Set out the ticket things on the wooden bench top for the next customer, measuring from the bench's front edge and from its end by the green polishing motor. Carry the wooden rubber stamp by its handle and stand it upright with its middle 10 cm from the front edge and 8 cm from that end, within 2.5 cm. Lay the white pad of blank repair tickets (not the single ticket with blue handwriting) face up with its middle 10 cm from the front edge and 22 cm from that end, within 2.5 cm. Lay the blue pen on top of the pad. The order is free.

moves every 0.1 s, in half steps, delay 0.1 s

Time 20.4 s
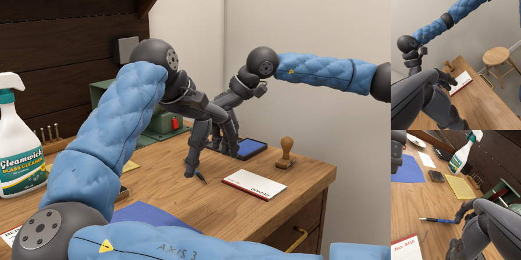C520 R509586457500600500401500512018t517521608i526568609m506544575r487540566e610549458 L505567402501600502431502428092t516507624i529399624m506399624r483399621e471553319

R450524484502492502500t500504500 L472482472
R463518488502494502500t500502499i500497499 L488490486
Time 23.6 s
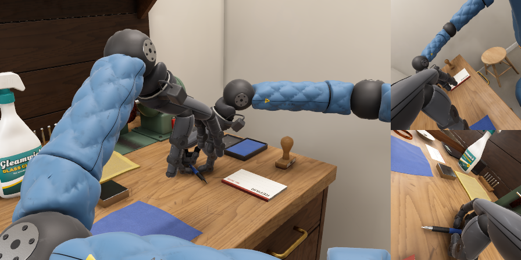C520 R500602455500600500400500506003t518531607i525558608m506544575r487540567e602557455 L501565399501600502431502428092t516507624i529399624m506399624r483399621e469552316

Rt499503501i499496501
Rt499504501i499496501
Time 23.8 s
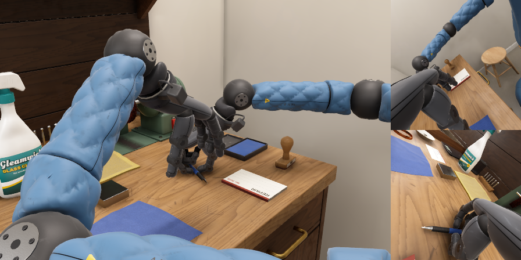C520 R500602455500600500400500506001t518532607i525556609m506544575r487540567e602556455 L501565399501600502431502428092t516507624i529399624m506399624r483399621e469552316

Rt500501500
Rt500501499i500498498r500500499
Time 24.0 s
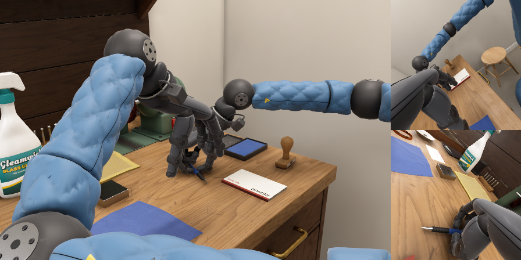C520 R500602455500600500400500506000t517533608i525555610m506544575r487540567e602556455 L501565399501600502431502428092t516507624i529399624m506399624r483399621e469552316

Rt501503498i500497497m500500497r500500497
Rt501505497i500495496
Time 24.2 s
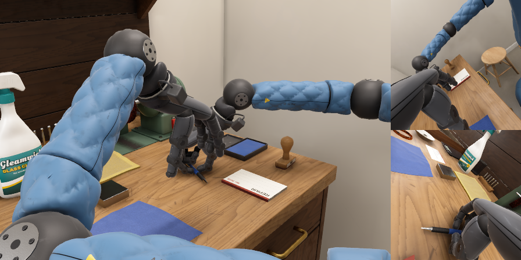C520 R500602455500600500400500506000t517533607i525554608m506544574r487540566e602556455 L501565399501600502431502428092t516507624i529399624m506399624r483399621e469552316

R502498498t501505498m500500497r500500497
R502492498t501506499m500500497r500500497
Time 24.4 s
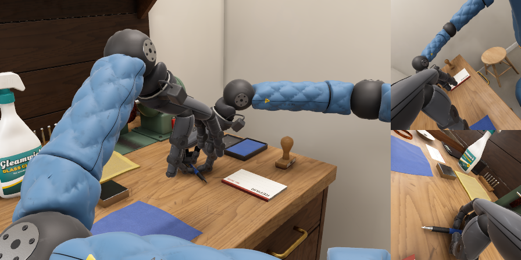C520 R500602455500600500400500506000t517534606i525554608m506544572r487540564e602557455 L501565399501600502431502428092t516507624i529399624m506399624r483399621e469552316

R502484498m500500497r500500497
R505472497i500495498m500500497r500500497
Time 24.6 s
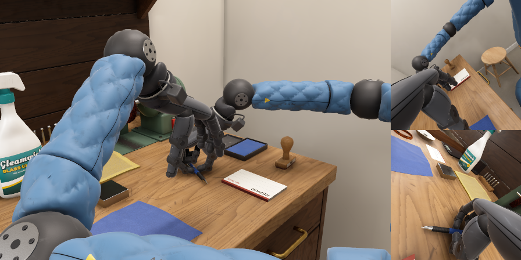C520 R500601455500600500400500506000t517534607i525554608m506544570r487540562e602556455 L501565399501600502431502428092t516507624i529399624m506399624r483399621e469552316

R507466495t501505498m500500497r500500497
R513468492
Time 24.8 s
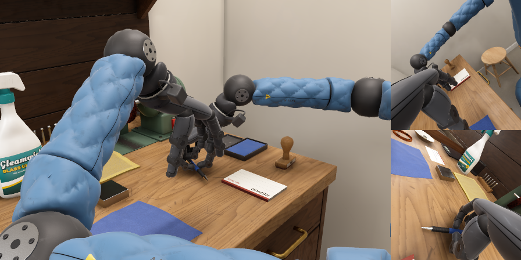C520 R501598455500600500400500506000t517535607i525554609m506544569r487540561e602554455 L501565399501600502431502428092t516507624i529399624m506399624r483399621e469552316

R518476491m500500497r500501497
R513486494
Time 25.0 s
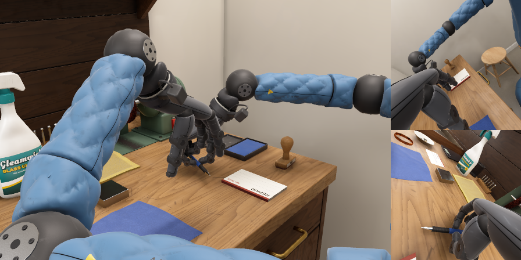C520 R502595454500600500400500506000t517535607i525554609m506544567r487541559e604553456 L501565399501600502431502428092t516507624i529399624m506399624r483399621e469552316

R505494497t501506498i499493497m500500497r500501498
hold
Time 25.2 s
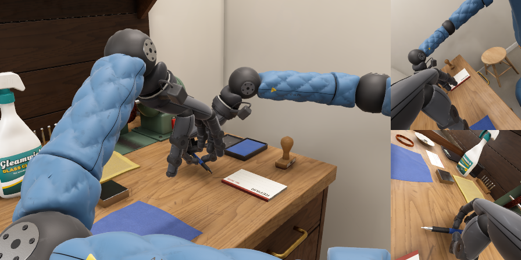C520 R503595454500600500400500506000t517535607i525554609m506544565r487541558e604553456 L501565399501600502431502428092t516507624i529399624m506399624r483399621e469552316

hold
Rm500501499r500501499
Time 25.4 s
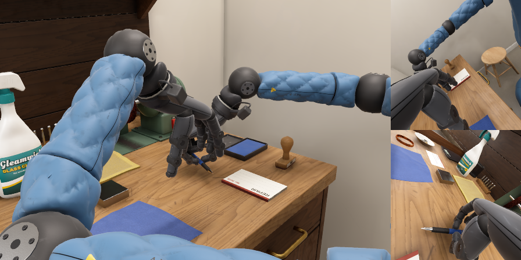C520 R503595453500600500400500506000t517535607i525554609m506544564r487542557e604553456 L501565399501600502431502428092t516507624i529399624m506399624r483399621e469552316

hold
R509496495
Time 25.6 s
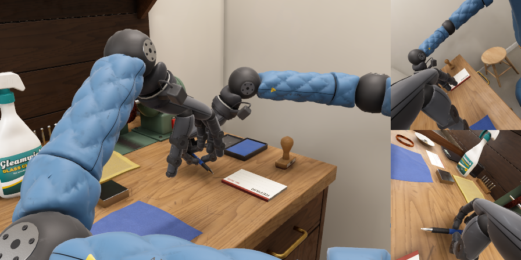C520 R503595453500600500400500506000t517535607i525554609m506545564r486542557e604553456 L501565399501600502431502428092t516507624i529399624m506399624r483399621e469552316

R520492489500498500500
R537490479500496500500
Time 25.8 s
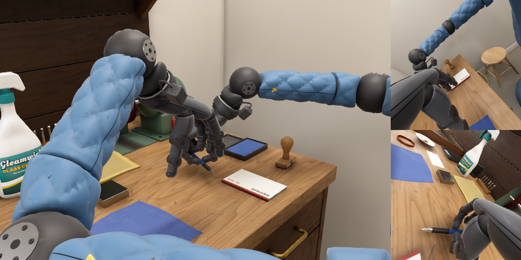C520 R505594452500600500400500505000t517535607i525554609m506545564r486542556e606553457 L501565399501600502431502428092t516507624i529399624m506399624r483399621e469552316

R555490472500494500500
R570494466500492500500
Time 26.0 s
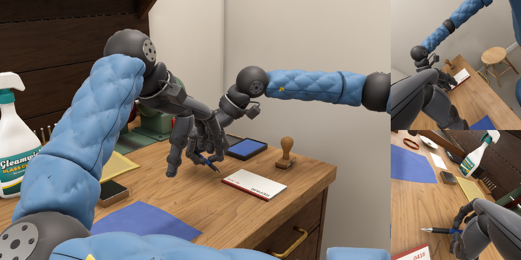C520 R510593449500600501400500503000t517535607i525554609m506545564r486542556e611553458 L501565399501600502431502428092t516507624i529399624m506399624r483399621e469552316

R579496461500490500500
R581500460500488500500
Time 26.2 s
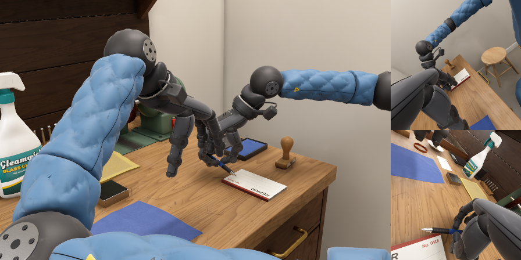C520 R519593445499600501400499499000t517535607i525554609m506545564r486542556e619553460 L501565399501600502431502428092t516507624i529399624m506399624r483399621e469552316

R579508459500490500500
R564518467498492500500
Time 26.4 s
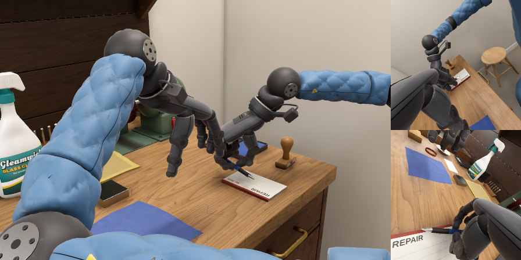C520 R527594441499600501400499495000t517535607i525554609m506545564r486542556e627554461 L501565399501600502431502428092t516507624i529399624m506399624r483399621e469552316

R542528478
R522528487498498498500
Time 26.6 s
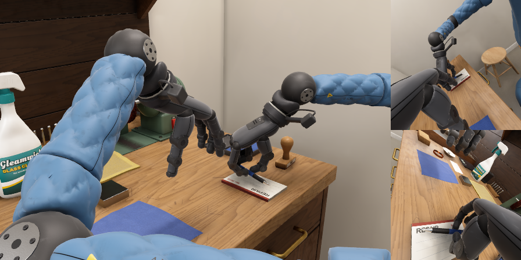C520 R532597439499600500400499494000t517535607i525554609m506545564r486542556e632555461 L501565399501600502431502428092t516507624i529399624m506399624r483399621e469552316

R509520493
R503512496e496500499
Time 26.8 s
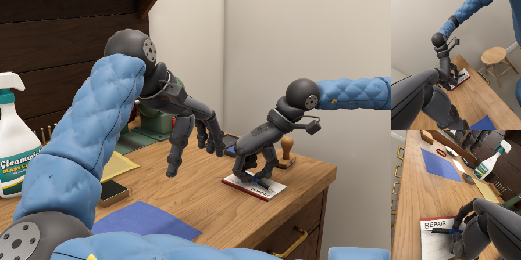C520 R533600438500600500400500493000t517535607i525554609m506545564r486542556e632556461 L501565399501600502431502428092t516507624i529399624m506399624r483399621e469552316

hold
hold
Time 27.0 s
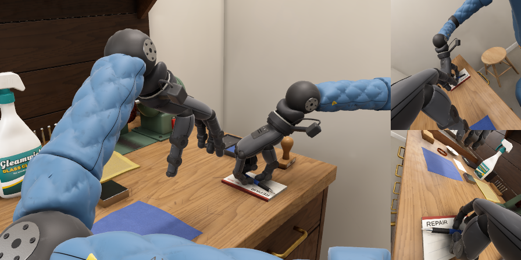C520 R533600438500600500400500493000t517535607i525553609m506545564r486542556e632556461 L501565399501600502431502428092t516507624i529399624m506399624r483399621e469552316

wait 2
Rt501503499i500497498
R500500498t499500500i500499500
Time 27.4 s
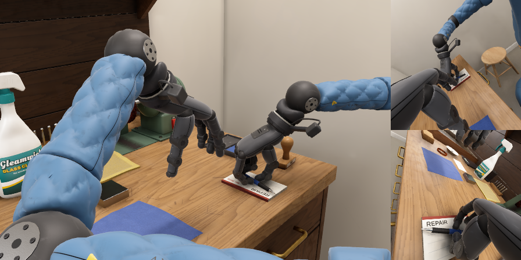C520 R533600438500600500400500493000t517535607i525553609m506545564r486542556e632556461 L501565399501600502431502428092t516507624i529399624m506399624r483399621e469552316

Rt500499500i500501500
R500496498t500498500i500502500
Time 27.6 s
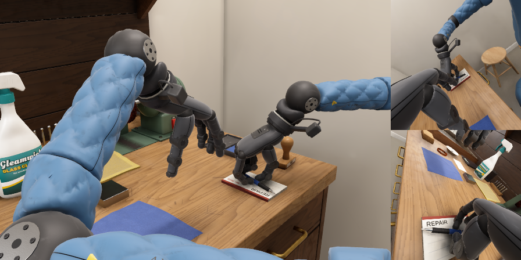C520 R533600438500600500400500493000t516534607i525554609m506545564r486542556e632556461 L501565399501600502431502428092t516507624i529399624m506399624r483399621e469552316

R500482498t500498500i500503500
R500462498t500497500i500503500
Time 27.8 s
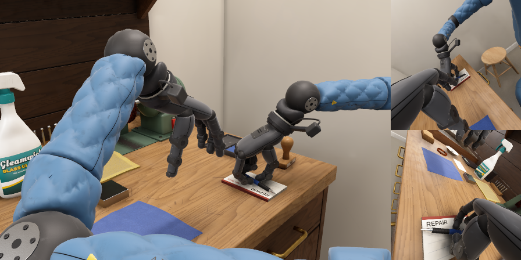C520 R533600438500600500400500493001t516533607i525555609m506545564r486542556e632555461 L501565399501600502431502428092t516507624i529399624m506399624r483399621e469552316

R500434498t500492501i501510500m500499504r500499504
R502414498t501488501i502515500m500500506r500498506
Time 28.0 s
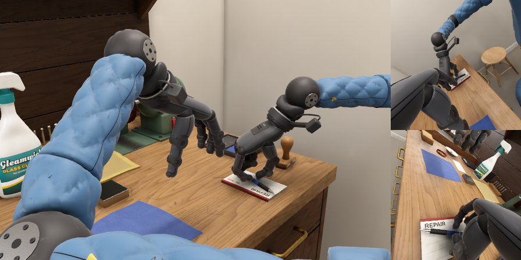C520 R533595438500600500400500493003t516531607i525557609m506545564r486542556e632552461 L501565399501600502431502428092t516507624i529399624m506399624r483399621e469552316

R502410498t501484503i502518500m500500506r500497507
R500416498t501484507i502518505m500500506r500499506
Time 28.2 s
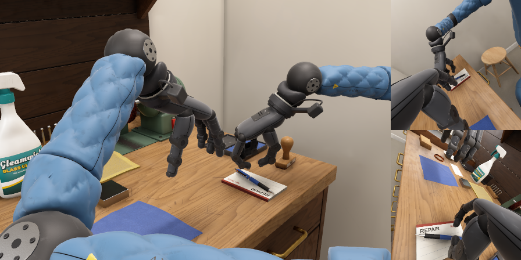C520 R533585438500600500400500493016t517523608i526567609m506544568r487541561e631549461 L501565399501600502431502428092t516507624i529399624m506399624r483399621e469552316

R501434496t500485511i501513508m500500505r500500504
R500456498t500492506m500499504r500501503
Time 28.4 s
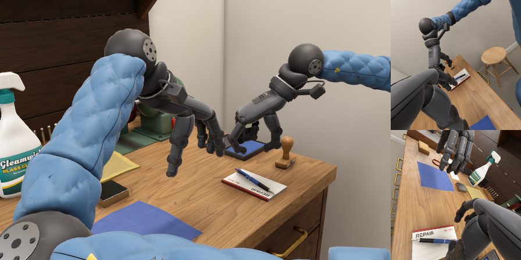C520 R533577438500600500400500493031t517514613i527578612m506544571r487540564e630545461 L501565399501600502431502428092t516507624i529399624m506399624r483399621e469552316

R502478498i500505505
R502492498r500500501
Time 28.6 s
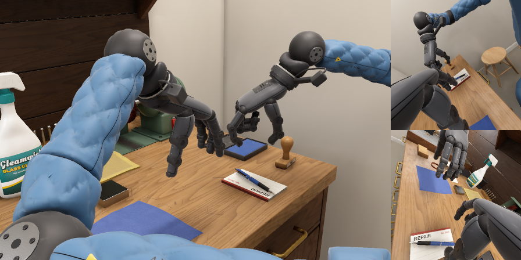C520 R533573438500600500400500493039t517508618i527583617m506544574r487540566e629544461 L501565399501600502431502428092t516507624i529399624m506399624r483399621e469552316

Rt500499500m500500501
R500498498
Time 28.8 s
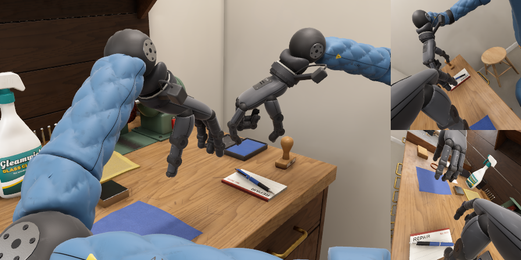C520 R533573438500600500400500493041t517507617i527585619m506544575r487540567e630544461 L501565399501600502431502428092t516507624i529399624m506399624r483399621e469552316

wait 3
R501500496
hold
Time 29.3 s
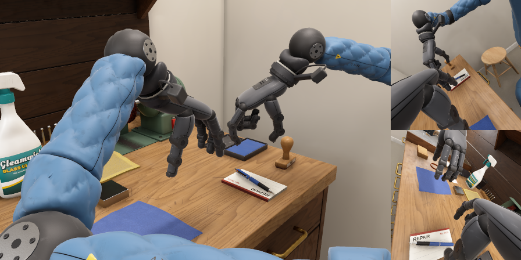C520 R533573438500600500400500493041t517507617i527585619m506544575r487540567e629545461 L501565399501600502431502428092t516507624i529399624m506399624r483399621e469552316

R500498498
hold
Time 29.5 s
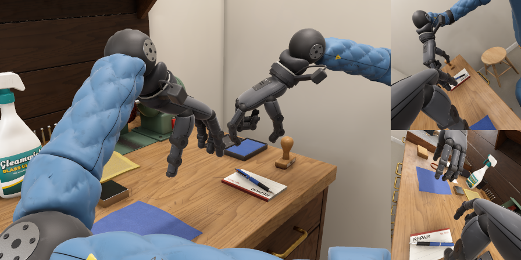C520 R533573438500600500400500493041t517507617i527585619m506544575r487540567e629545461 L501565399501600502431502428092t516507624i529399624m506399624r483399621e469552316

hold
hold
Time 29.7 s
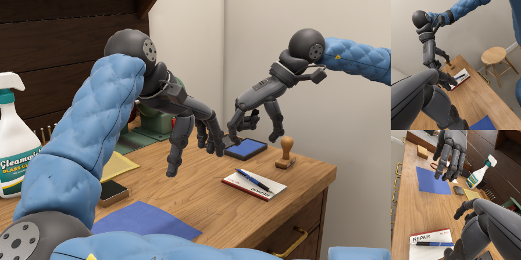C520 R533573438500600500400500493041t517507617i527585619m506544575r487540567e629545461 L501565399501600502431502428092t516507624i529399624m506399624r483399621e469552316

hold
hold
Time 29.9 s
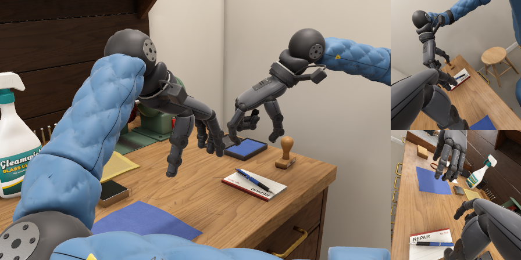C520 R533573438500600500400500493041t517507617i527585619m506544575r487540567e629545461 L501565399501600502431502428092t516507624i529399624m506399624r483399621e469552316

hold
hold
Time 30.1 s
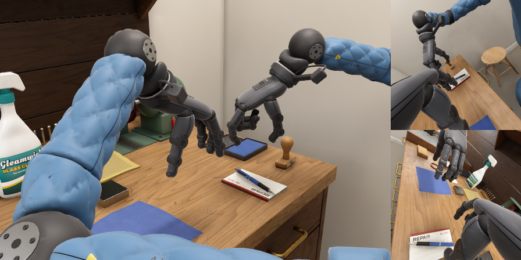C520 R533573438500600500400500493041t517507617i527585619m506544575r487540567e629545461 L501565399501600502431502428092t516507624i529399624m506399624r483399621e469552316

done
